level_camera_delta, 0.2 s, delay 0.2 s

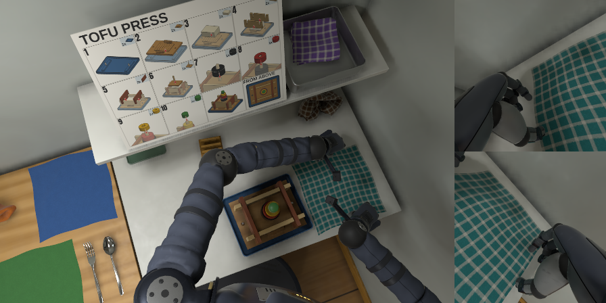R 420 1140 136, 1 100 0, 83 -1 56, 32, tips 15 14 124, 15 79 126, 6 43 74, -10 40 66, -22 39 59. L 352 1140 345, 1 100 0, -85 1 -52, 32, tips 15 -15 125, 15 -79 126, 6 -44 74, -10 -40 66, -22 -39 60. Base. Camera 1180, 1 96 30, 100 -1 0

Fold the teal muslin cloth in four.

R499507501500500500501t500500500i500500500m500500500l500500500 L500507501500500500500t500501500i500500500m500500500r500500500l500500500
